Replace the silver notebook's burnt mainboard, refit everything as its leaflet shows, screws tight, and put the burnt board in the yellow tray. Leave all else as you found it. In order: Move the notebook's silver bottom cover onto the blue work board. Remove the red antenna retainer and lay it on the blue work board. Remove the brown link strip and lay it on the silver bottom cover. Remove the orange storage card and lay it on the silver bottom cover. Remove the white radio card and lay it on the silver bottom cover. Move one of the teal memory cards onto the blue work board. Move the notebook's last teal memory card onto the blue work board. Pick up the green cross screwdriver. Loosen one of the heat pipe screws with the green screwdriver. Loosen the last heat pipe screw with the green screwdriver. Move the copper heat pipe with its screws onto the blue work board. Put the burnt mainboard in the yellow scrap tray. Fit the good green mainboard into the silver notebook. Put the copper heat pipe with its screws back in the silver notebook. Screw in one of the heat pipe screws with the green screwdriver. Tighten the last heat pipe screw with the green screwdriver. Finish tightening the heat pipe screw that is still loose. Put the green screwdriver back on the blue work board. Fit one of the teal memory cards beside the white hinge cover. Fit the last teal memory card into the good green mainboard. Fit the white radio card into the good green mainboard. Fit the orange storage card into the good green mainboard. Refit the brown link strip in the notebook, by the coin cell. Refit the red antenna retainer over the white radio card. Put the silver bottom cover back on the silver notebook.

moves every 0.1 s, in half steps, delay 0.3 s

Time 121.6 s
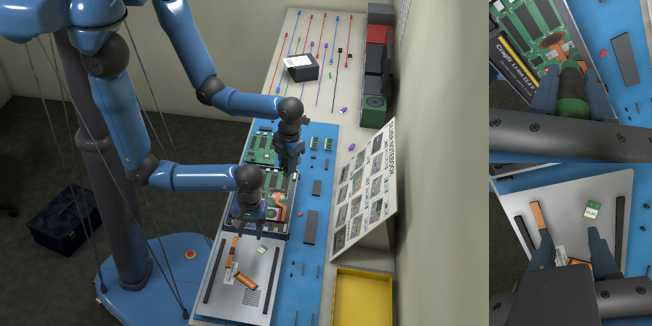C542 R501792490500600500598500480044e425745512 L531777546500600500573500432030e470735594

L503502499498382499500
L503502499498382499500
L502502501498382499500
L504502502498382499500
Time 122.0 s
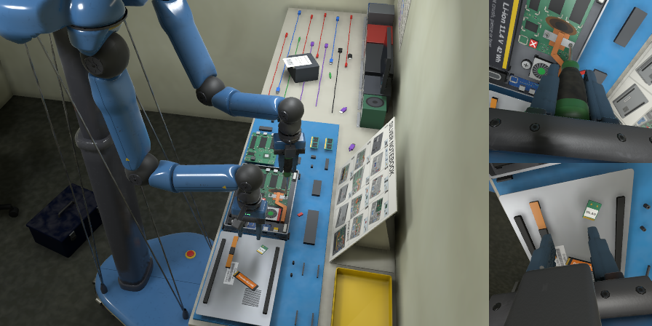C542 R501792490500600500598500480044e425745512 L532777546500600501599500515030e470735594

L504502502498380499500
L502502501500380500500
L502502501500380500500
L501502503500382500500
